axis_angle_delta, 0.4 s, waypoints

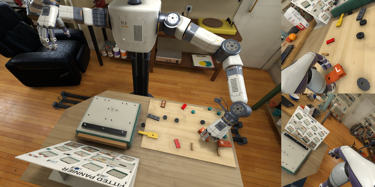R 408 -265 451, 0 0 -100, 100 0 0, 96, tips 15 -12 123, 21 106 124, 4 106 125, -13 107 122, -28 104 102. L 534 522 41, -1 0 -100, -70 71 0, 45, tips 15 -17 124, 24 -77 126, 6 -77 125, -10 -40 66, -21 -39 60. Base. Camera 889 216 772, -61 -14 -78, -21 98 -1

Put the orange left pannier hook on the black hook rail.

right position: 0.0 0.0 0.0
left position: 0.1 0.0 -2.1; rotation: -0.72 -0.69 0.08 0.4; gripper: 2.2; thumb: 0.0 -1.2 0.0; index: 0.0 1.1 0.0; middle: 0.0 1.2 0.0; ring: 0.0 0.0 0.0; little: 0.0 0.0 -0.1
base: 0.0 0.0 0.0
